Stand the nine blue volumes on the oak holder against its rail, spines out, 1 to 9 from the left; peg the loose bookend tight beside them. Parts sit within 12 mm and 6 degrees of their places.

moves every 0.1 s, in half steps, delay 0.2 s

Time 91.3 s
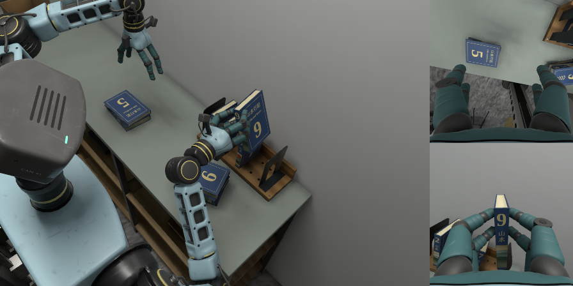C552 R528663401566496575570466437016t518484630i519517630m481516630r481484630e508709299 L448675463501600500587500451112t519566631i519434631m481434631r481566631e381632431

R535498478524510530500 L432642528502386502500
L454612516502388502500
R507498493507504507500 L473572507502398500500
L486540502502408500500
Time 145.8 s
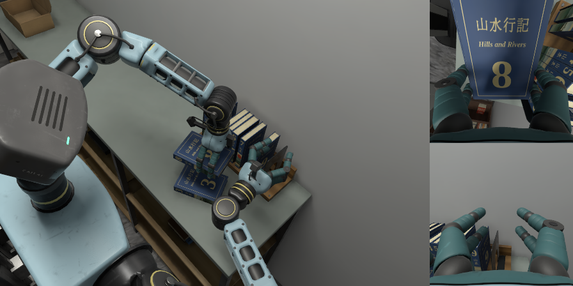C552 R551676383563490577577500437050t519467631i519533631m481533631r481467631e541680268 L511694394501600500549499587099t519558632i519442632m481442632r481558632e440616413

R451498521486498480500 L507388576
R423500534476496466500 L505422578500496500500
R387500550462496448500 L505454576500496502500
R358498561452494433500e490524607 L506478572
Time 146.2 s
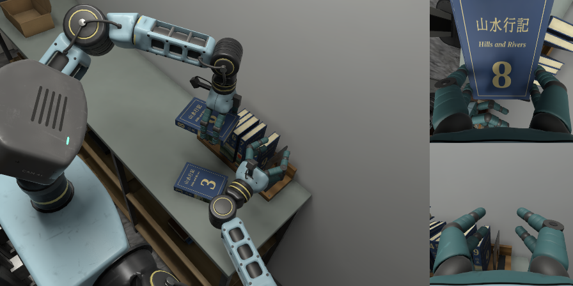C552 R548676385562490577577495437050t519467631i519533631m481533631r481467631e541681270 L513670405501600500547500588099t519558632i519442632m481442632r481558632e436611412

R338498571444494422500e484518629 L505492562500496500500
R326498575441492415500e474510645 L503498552
R322498576438492411500e463502651 L503498538
R324498573438492411500e453490652 L500498524502498500500
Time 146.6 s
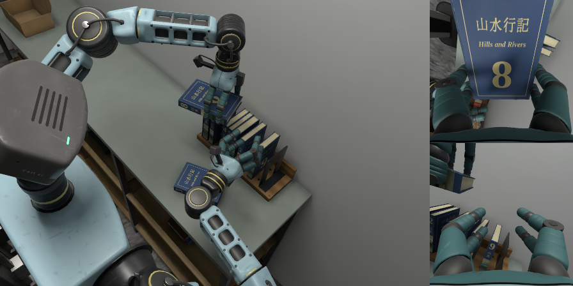C552 R529676394558489581571458444050t519467631i519533631m481533631r481467631e539686285 L514665417500600499546501589099t519558632i519442632m481443632r481558632e437613413

R341496564436492412500e451478638
R363496554438490413500e454466620 L499498504
R399490540444492422500e462476584
R429482526452492435500e468492550
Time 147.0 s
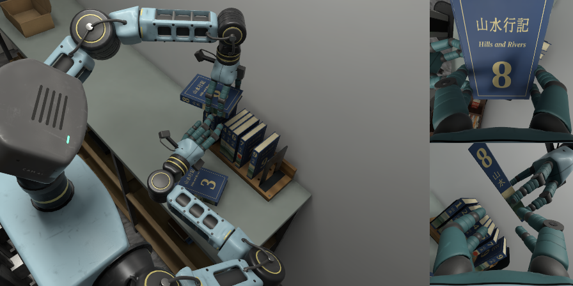C552 R502676406550492586541415468050t519467631i519533631m481533631r481467631e532685309 L515665422500600499545500590099t519558632i519442632m481443632r481558632e438614413

R460468513466494455500e476506525
R481454505479496471500e481512509
R492452499489498484500e486514502
R498458500e488514500
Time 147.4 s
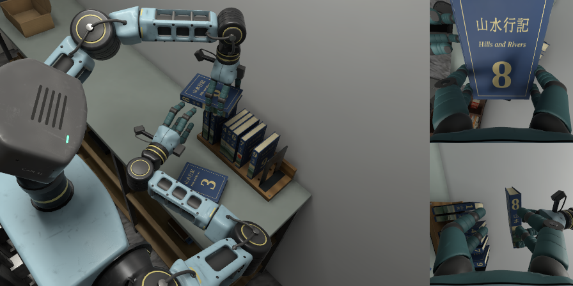C552 R488674412545499589507400495050t519467631i519533631m481533631r481467631e526683320 L515665422500600500544500590099t519558632i519442632m481443632r481558632e438614413

R503470508e490512500
R509484519e490514500
R516492532e487516498
R521496539e488510502
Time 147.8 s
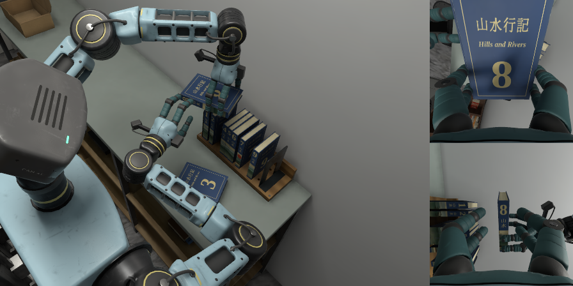C552 R488668412544500590500400500050t519467631i519533631m481533631r481467631e524685321 L515665422501600500544500590099t519558632i519442632m481443632r481558632e438614413

R521498539
R518498531
R509498519
hold
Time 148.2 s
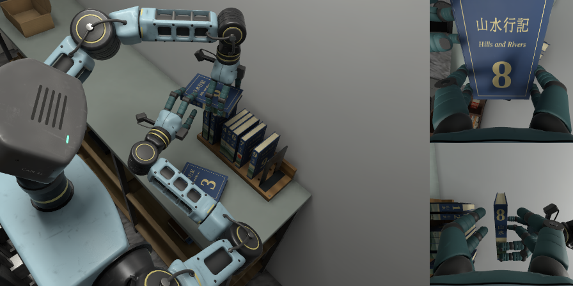C552 R491667418545500590500400500050t519467631i519533631m481533631r481467631e522687321 L515665422501600500544500590099t519558632i519442632m481443632r481558632e438614413

L497496496
hold
hold
hold
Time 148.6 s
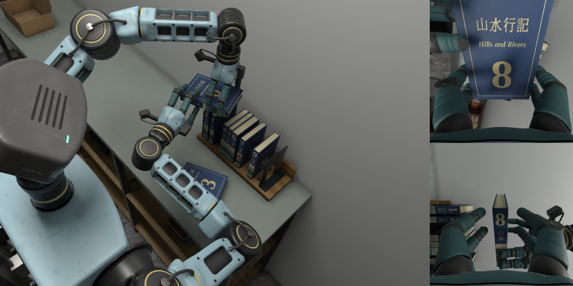C552 R492667421544500590500400500050t519467631i519533631m481533631r481467631e522686322 L515665422501600500544500590099t519558632i519442632m481443632r481558632e438614413

hold
R501500496 L499498496
hold
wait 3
Rt500506500i500494501m500494500r500506501
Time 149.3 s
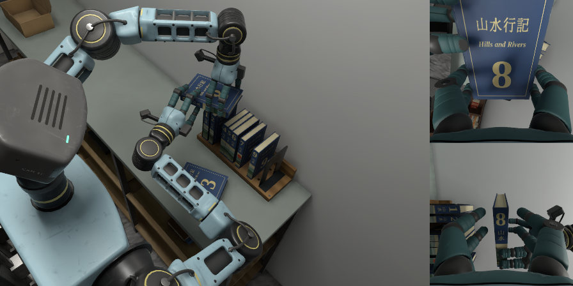C552 R492667421544500590500400500050t519467631i519533631m481533631r481467631e522686321 L515665422501600500544500590099t519558632i519442632m481443632r481558632e438614413

R498498498500498500500t500512500i500488501m500488500r500512501
R497498496498496498500t500512500i500488500m500488500r500512500 L497496496
Rt500513500i500487500m500488500r500513500
Rt500506500i500494500m500490500r500506500
R500500498t500506500i500495500m500495500r500506500
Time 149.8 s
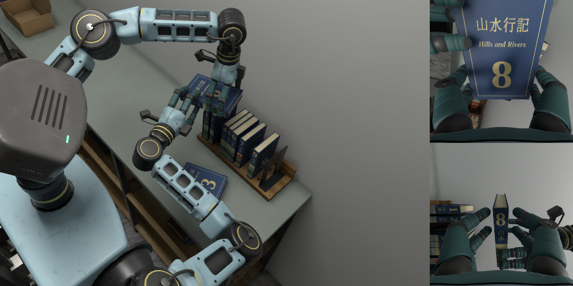C552 R492667421544500590499400500031t519477631i519524631m481524631r481476631e523686321 L515665422500600500544500590099t519558632i519442632m481443632r481558632e438614413

Rt500502499i500498499m500499499r500502499
Rt500508497i500489496m500491496r500510496
Rt500513494i500481492m500482492r500518492
Rt500516493i500476489m500477490r500523490
hold
Rr500521491
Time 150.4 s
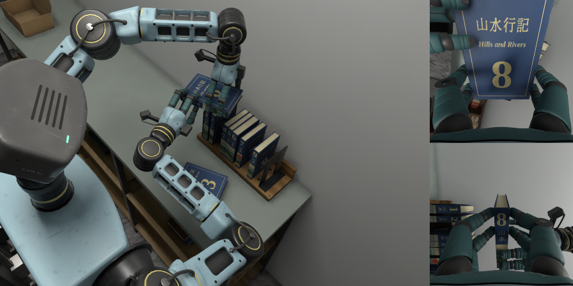C552 R492667421543500590499400501017t519484631i519518631m481518630r481484630e523686321 L515665422500600500544500590099t519558632i519442632m481442632r481558632e438614413

L497500496t500474503i500541501m500542500r500458501
L497496496t500491502i500514503m500514503r500486503
L497486496t500501500i500499500m500499500r500501500
R499498496 L498456498t500503500i500497500m500497500r500503500
R503498495503500504500 L496426499t500504500i500497500m500496500r500503500
R510494490510502512500 L488412502
R522492486519506525500 L473414507t500503500i500497500m500496500r500503500
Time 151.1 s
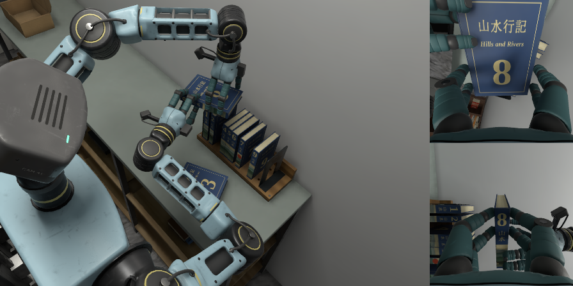C552 R492667421543501590499400501017t519485630i519518631m481517630r481484631e523686321 L515662422500600500544500590105t519561632i519439632m481440632r481561632e439614412

R537488477532510541500 L441440522t500503500i500497500r500503500e457470510
R554488470542514556500 L410466540t500502499i500497499r500503499
R568486462552516568500 L379490553m500499499
R582484457558518575500 L362506560t500501499
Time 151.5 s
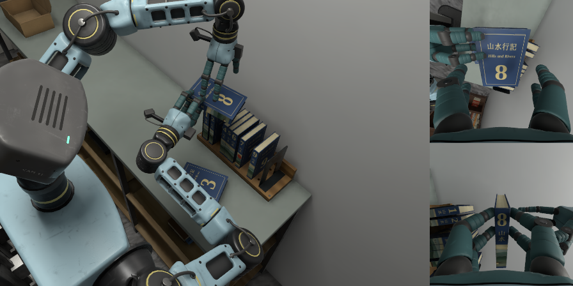C552 R496666418546498589514402490017t519485630i519518631m481517630r481484631e523689319 L510650424500600500544500590112t519565632i519435632m481435632r481565632e437610411

R591484452561520581500e491542447 L360526561t500501500m500499500
R597486449561520583500 L371544555
R597490449563520582500 L401552539
R597494449561520583500 L435552525
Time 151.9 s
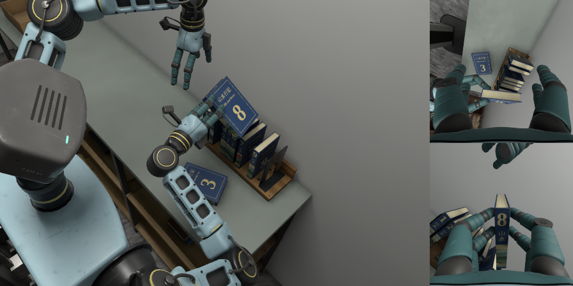C552 R509664412556494583550423460017t519485630i519518631m481517630r481484631e521696311 L490651434501600500544499590112t519566631i519434631m481434631r481566631e417607419

R589496452558520579500 L464538512
R578496456555520574500
R561496465547516559500 L494508499
R544496474536512544500
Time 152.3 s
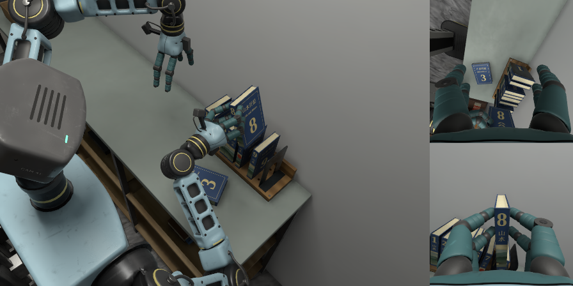C552 R524663405566496575570468436017t519485630i519518631m481517630r481484631e518702304 L479658439501600500544500590112t519566631i519434631m481434631r481566631e404610424

R526498483523508528500
R512498490e496502501
hold
hold
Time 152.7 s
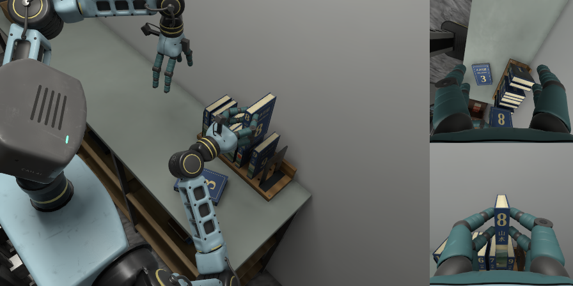C552 R531663401572500570570498428017t519485630i519518631m481517630r481484631e513706302 L479659439500600500544500590112t519566631i519434631m481434631r481566631e403611425

hold
hold
R500510498
R500528500502502498500
R500560502
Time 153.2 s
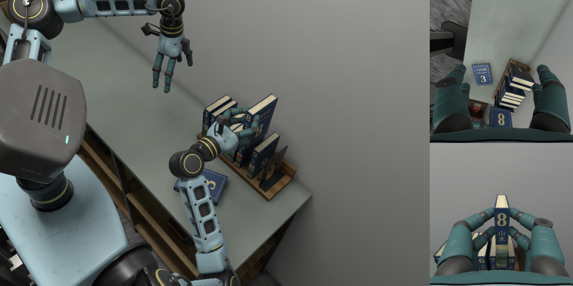C552 R532663401572500569569500428017t519485630i519518631m481517630r481484631e513705302 L479659439500600500544500590112t519566631i519434631m481434631r481566631e403611425

R503588504t499514495
R505616505
R507632505e488516455
R505634507e490514463
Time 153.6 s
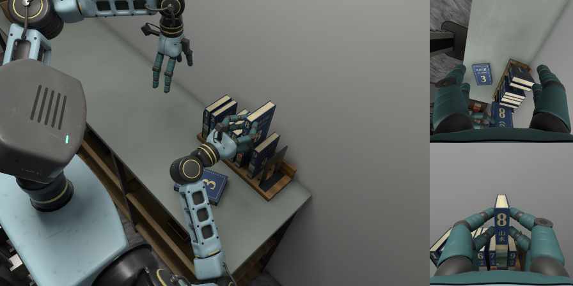C552 R532673401573499569569499427017t519484631i519518631m481517630r481484631e512707299 L479659439500600500544500590112t519566631i519434631m481434631r481566631e403611425

R503628508e489510473
R501606506
R499584504
R498558500
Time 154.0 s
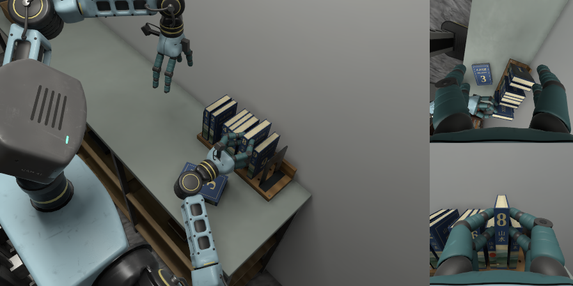C552 R533694403573499568568499427017t518484631i519518631m481517630r481484631e510710293 L479659439500600500544500590112t519566631i519434631m481434631r481566631e403611425

R498538498
R500522498
R500510498
hold
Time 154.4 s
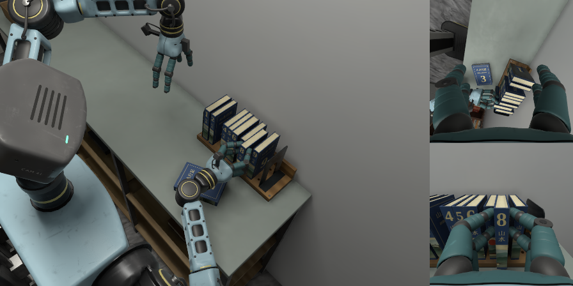C552 R533704404573499569569499427017t518484631i519518631m481517630r481484631e508711291 L479659439500600500544500590112t519566631i519434631m481434631r481566631e403611425

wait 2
R502500500t500511496i500482493m500483493r500516493
Rt500504499i500494498m500494498r500506498
R500500498t500499500i500501500m500501500r500499500
R495500493t500497500i500503500m500503500r500497500
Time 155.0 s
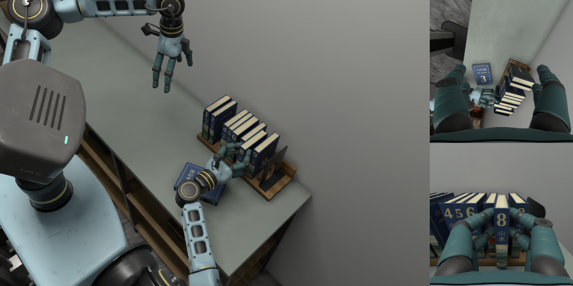C552 R533704404573499569569499427017t519484631i519518631m481517630r481484631e508711291 L479659439500600500544500590112t519566631i519434631m481434631r481566631e403611425

R481502483t500495500i500505500m500505500r500495500
R466502478t500483500i500516500m500516500r500484500
R454506490t500485500i500513500m500513500r500486500
R448508507500500502500t500490500i500509500m500509500
R457508520i500503500m500503500
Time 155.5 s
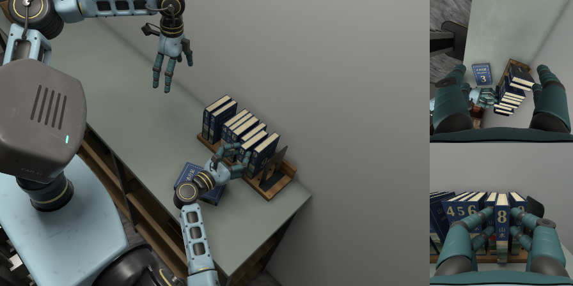C552 R531705402573499569569499427032t519476631i519525631m481524631r481477631e507711290 L479659439500600500544500590112t519566631i519434631m481434631r481566631e403611425

R472508523
R492504522e500496524
R508502521
R520498523
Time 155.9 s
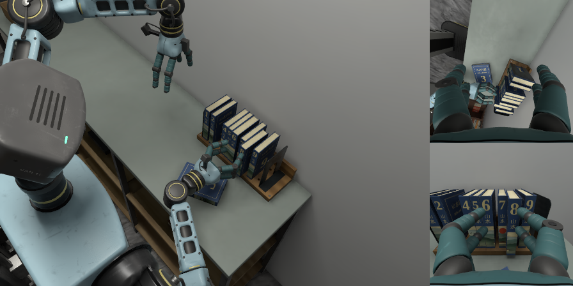C552 R524706404573500569569500427050t519467631i519533631m481533631r481467631e503713292 L479659439500600500544500590112t519566631i519434631m481434631r481566631e404611425

R525500524 L501498496
R524498520500498500500 L505500491
R517500513 L509500480
R507498503 L522500453500498500500
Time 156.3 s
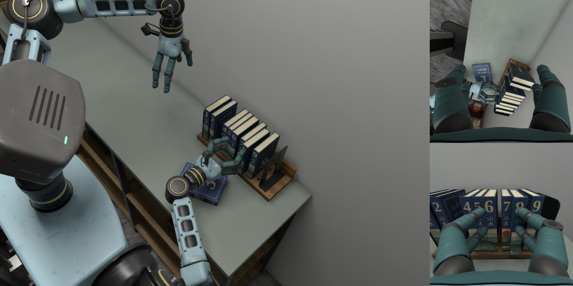C552 R526706408573500569569500427050t519467631i519533631m481533631r481467631e504712296 L479659439500600500544500590112t519566631i519434631m481434631r481566631e404611425

R499498496 L537500422e534480484
R493492481 L556514391500496500500e551476477
R490486465 L570534364500494500500
R505466446502498500500 L579572348500492500500
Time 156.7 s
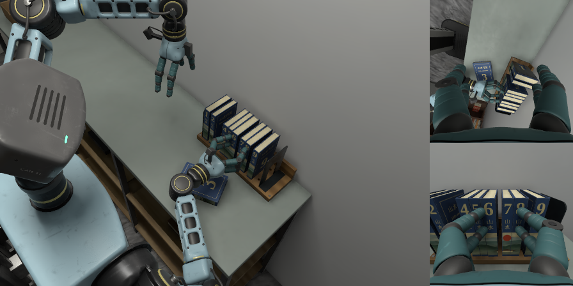C552 R528706410572500569569500428050t519467631i519533631m481533631r481467631e505711297 L482659434500600500544500590112t519566631i519434631m481434631r481566631e406610424

R529444436504494497500 L580608342500492500500
R560420427505492495500 L574642355498492500500
R582404421507490493500e578468413 L563662373498492498500
R593394419509488492500 L545674407498492498500
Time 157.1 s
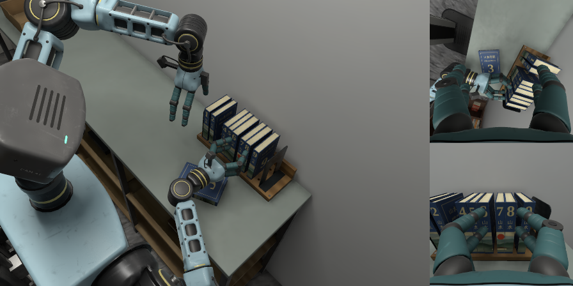C552 R528702403571499570570500429050t519467631i519533631m481533631r481467631e507711291 L493668412500600501541499591112t519566631i519434631m481434631r481566631e418607419

R593392419509488492500 L527674436e581552486
R581402429509488492500 L512654465
R563420442507490493500 L503628483500498498500
R540446463 L497588494500498498500
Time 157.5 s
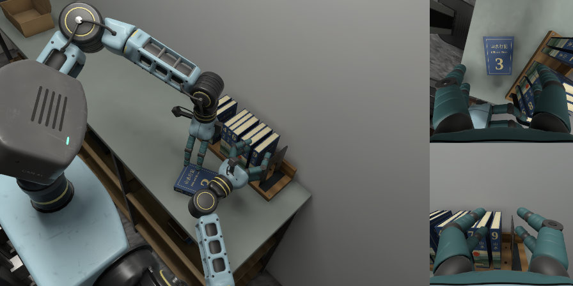C552 R542687391567495574574501433050t519467631i519533631m481533631r481467631e519705277 L502694396499600500537500593112t519566631i519434631m481434631r481566631e433614416

R521468480 L496554499
R508484490
hold
R500496498 L498504500
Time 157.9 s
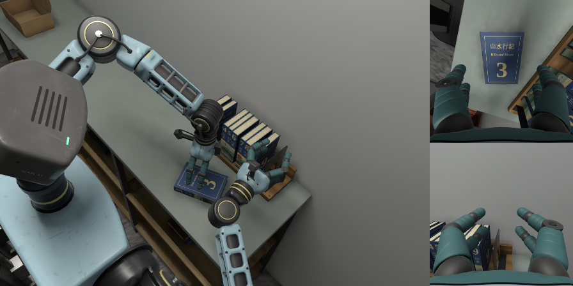C552 R551677384563491577577500437050t519467631i519533631m481533631r481467631e526698267 L503711394499600500536500593112t519566631i519434631m481434631r481566631e439620416

hold
hold
hold
hold
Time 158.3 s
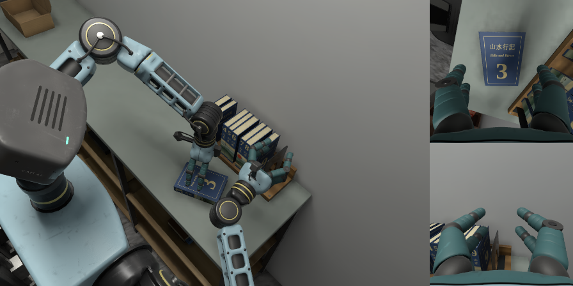C552 R551676383563490577577500437050t519467631i519533631m481533631r481467631e527698267 L503712394499600500536500593112t519566631i519434631m481434631r481566631e440620416

hold
R496498501
L496498501
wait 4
L504508497
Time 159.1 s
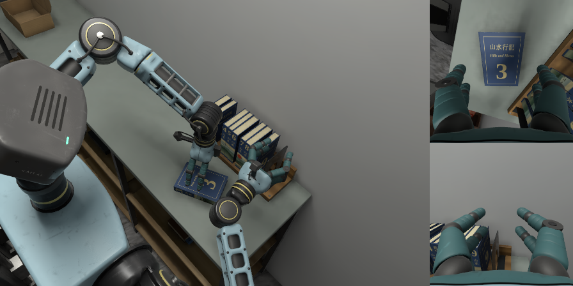C552 R551676383563490577577500436050t519467631i519533631m481533631r481467631e527698267 L503712394500600500536500593112t519566631i519434631m481434631r481566631e439620416

L511520496
L523538492
R498500500 L532554488
L536562486500500498500
L534564484
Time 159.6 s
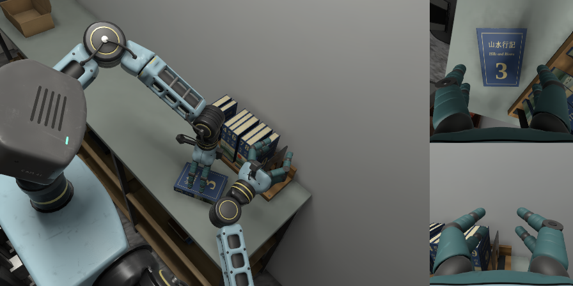C552 R551676383563490577577500436050t519467631i519533631m481533631r481467631e527698267 L505716393499600500536500593112t519566631i519434631m481434631r481566631e442622415

L524558488
L515550491
L506546497
L500542498
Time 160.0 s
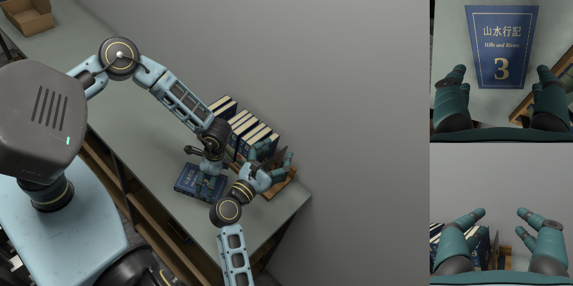C552 R551676383563490577577500436050t519467631i519533631m481533631r481467631e527698267 L510726391499600500536500593112t519566631i519434631m481434631r481566631e448629412

L498532500e505532505
L498524500e499528508
Le497522509
hold
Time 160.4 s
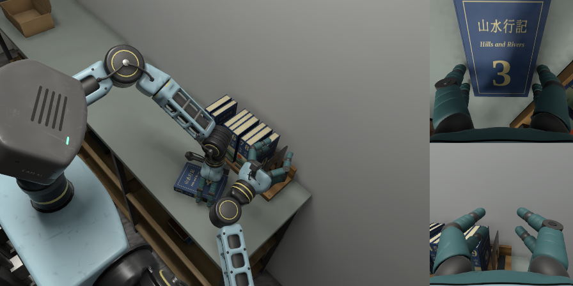C552 R551676383563490577577500436050t519467631i519533631m481533631r481467631e527698267 L511732391500600500536500593112t519566631i519434631m481434631r481566631e450634411

hold
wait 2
Lt500488500i500512500m500512500r500488500
R496498501502500500500
Lt500490500i500510500m500510500r500490500
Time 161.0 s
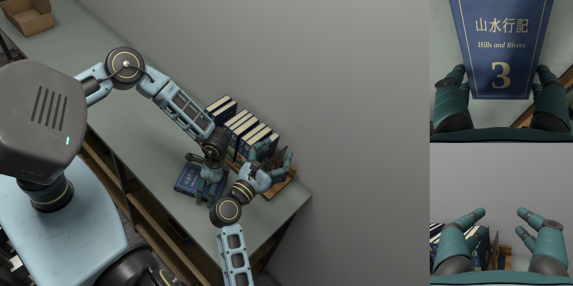C552 R551676383563490577577500436050t519467631i519533631m481533631r481467631e527698267 L511734391500600500536500593112t519566631i519434631m481434631r481566631e450637413

Lt500497502i500509503m500508503r500492503
R498498498 L498494498t500483504i500531504m500530505r500471504
L496488499t500468503i500551500m500550501r500450500
L496466499t500464501i500555496m500555497r500445496
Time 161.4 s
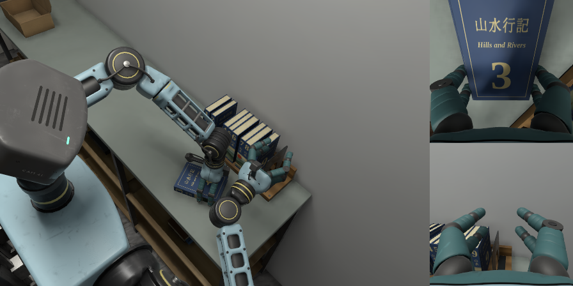C552 R551676384563490577577501436050t519467631i519533631m481533631r481467631e526698267 L511734391500600500536500593103t519559631i519440630m481440631r481559631e450637413

L498438500t500464501r500444496
L499396504i500555496
L497358509
L499322518500502500500
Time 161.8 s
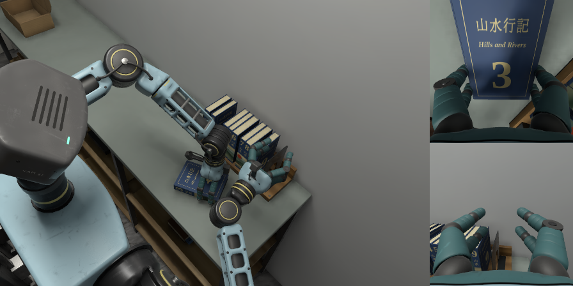C552 R551676384563490577577501436050t519467631i519533631m481533631r481467631e526698267 L511730391501600500536500593099t519558632i519442632m481442632r481558632e449634413

L501296530500504502500
L501286542
R496498501498500498500 L503286554500506502500
R489498504497500496500 L503308564500506502500
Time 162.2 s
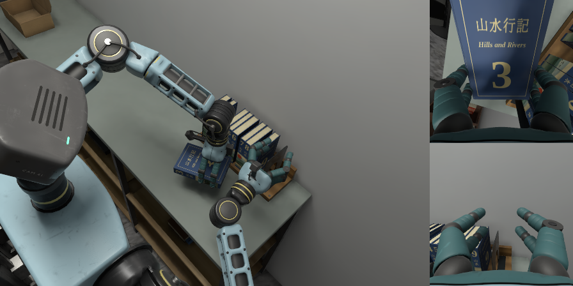C552 R551676383563490577577501437050t519467631i519533631m481533631r481467631e526698267 L511705394501600500536500593099t519557632i519442632m481442632r481558632e442623415

R475498508495500493500 L504338570500506502500
R451500521487498482500 L504380572500506500500
R423500534476496468500 L505416574500506500500
R389500548462496448500 L504452572500506500500
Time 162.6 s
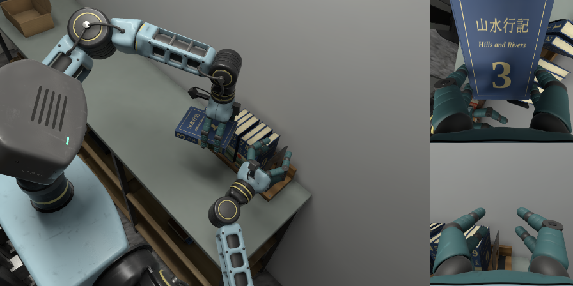C552 R550676384563490577577499436050t519467631i519533631m481533631r481467631e526698268 L513675403500600500539500592099t519557632i519442632m481442632r481558632e436614414

R358498561452494431500 L504474570500506500500
R337498569444492420500 L504490560500506500500
R326498575439492415500 L503496550
R322496576438492413500e478500630 L502498534
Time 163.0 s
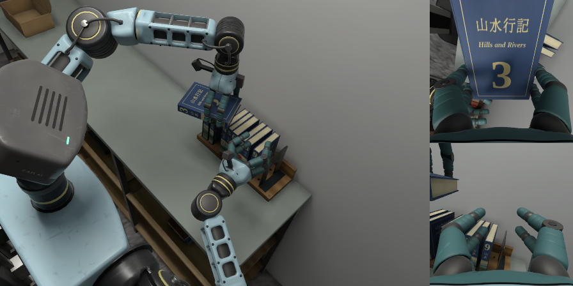C552 R535677391560489580574470440050t519467631i519533631m481533631r481467631e525701276 L514665415501600500542500591099t519557632i519442632m481442632r481558632e437614414

R324496573436492412500 L500498522502502502500
R341496566436490412500
R364496556438490413500
R397490540444490422500 L498496500
